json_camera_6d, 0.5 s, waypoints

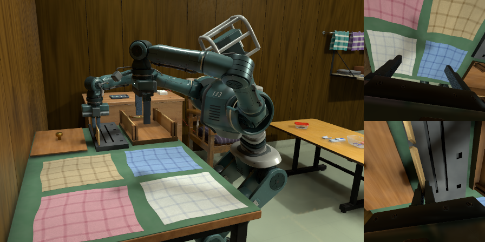R -376 44 1321, -2 96 27, 93 -8 36, 5. L -128 -17 978, -2 96 26, -34 -25 91, 110. Base. Camera 458, 2 -96 -26
{"right": {"position": [-0.376, 0.044, 1.321], "rotation": [-0.365, -0.255, 0.895, 0.931, -0.079, 0.357], "gripper": 0.005}, "left": {"position": [-0.128, -0.017, 0.978], "rotation": [-0.942, 0.071, -0.329, -0.336, -0.253, 0.907], "gripper": 0.110}, "base": [0.000, 0.000, 0.000]}

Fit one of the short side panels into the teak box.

{"right": {"position": [-0.361, -0.013, 1.308], "rotation": [-0.412, -0.251, 0.876, 0.911, -0.090, 0.403], "gripper": 0.000}, "left": {"position": [-0.128, -0.018, 0.978], "rotation": [-0.941, 0.071, -0.330, -0.337, -0.253, 0.907], "gripper": 0.110}, "base": [0.000, 0.000, 0.000]}
